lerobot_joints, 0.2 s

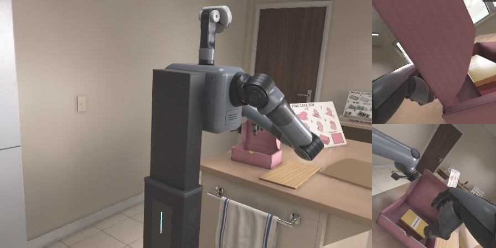R joints 28 39 -55 135 4 -89 64, 469 -27 184, 17 5 -98, 97 17 17, 52, tips 17 13 124, 27 81 125, 6 83 124, -16 82 121. L joints 37 28 -32 71 99 -53 -61, 631 31 45, 5 -47 -88, -32 83 -46, 0, tips 17 -42 123, 24 -53 125, 6 -51 124, -13 -41 61. Torso joints 783. Base. Camera -1009 -811 557, 74 63 -22, 65 -75 5
{"right_j1.pos": 28.0, "right_j2.pos": 38.9, "right_j3.pos": -55.4, "right_j4.pos": 135.4, "right_j5.pos": 4.3, "right_j6.pos": -89.1, "right_j7.pos": 64.4, "right_grip.pos": 54, "right_thumb_x.pos": 17.0, "right_thumb_y.pos": 13.5, "right_thumb_z.pos": 123.7, "right_index_x.pos": 26.7, "right_index_y.pos": 81.1, "right_index_z.pos": 124.6, "right_middle_x.pos": 5.6, "right_middle_y.pos": 82.9, "right_middle_z.pos": 124.2, "right_ring_x.pos": -15.7, "right_ring_y.pos": 82.2, "right_ring_z.pos": 120.9, "left_j1.pos": 36.9, "left_j2.pos": 28.0, "left_j3.pos": -32.2, "left_j4.pos": 70.8, "left_j5.pos": 99.2, "left_j6.pos": -52.8, "left_j7.pos": -61.3, "left_grip.pos": 0, "left_thumb_x.pos": 16.5, "left_thumb_y.pos": -42.2, "left_thumb_z.pos": 122.8, "left_index_x.pos": 24.0, "left_index_y.pos": -53.4, "left_index_z.pos": 124.8, "left_middle_x.pos": 5.6, "left_middle_y.pos": -51.1, "left_middle_z.pos": 123.9, "left_ring_x.pos": -13.3, "left_ring_y.pos": -41.2, "left_ring_z.pos": 60.9, "t1.pos": 783.3, "forward.pos": 0.0, "left.pos": 0.0, "turn_left.pos": 0.0}

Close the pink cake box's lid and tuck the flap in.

{"right_j1.pos": 31.2, "right_j2.pos": 39.0, "right_j3.pos": -52.4, "right_j4.pos": 140.3, "right_j5.pos": 5.6, "right_j6.pos": -93.8, "right_j7.pos": 63.3, "right_grip.pos": 52, "right_thumb_x.pos": 17.0, "right_thumb_y.pos": 14.2, "right_thumb_z.pos": 123.7, "right_index_x.pos": 26.8, "right_index_y.pos": 80.3, "right_index_z.pos": 124.6, "right_middle_x.pos": 5.6, "right_middle_y.pos": 82.7, "right_middle_z.pos": 124.2, "right_ring_x.pos": -16.0, "right_ring_y.pos": 82.0, "right_ring_z.pos": 120.9, "left_j1.pos": 36.9, "left_j2.pos": 27.9, "left_j3.pos": -32.2, "left_j4.pos": 70.7, "left_j5.pos": 99.2, "left_j6.pos": -52.9, "left_j7.pos": -61.4, "left_grip.pos": 0, "left_thumb_x.pos": 17.5, "left_thumb_y.pos": -45.2, "left_thumb_z.pos": 122.8, "left_index_x.pos": 24.0, "left_index_y.pos": -51.2, "left_index_z.pos": 123.7, "left_middle_x.pos": 5.6, "left_middle_y.pos": -50.6, "left_middle_z.pos": 124.1, "left_ring_x.pos": -13.3, "left_ring_y.pos": -41.2, "left_ring_z.pos": 61.0, "t1.pos": 783.1, "forward.pos": 0.0, "left.pos": 0.0, "turn_left.pos": 0.0}
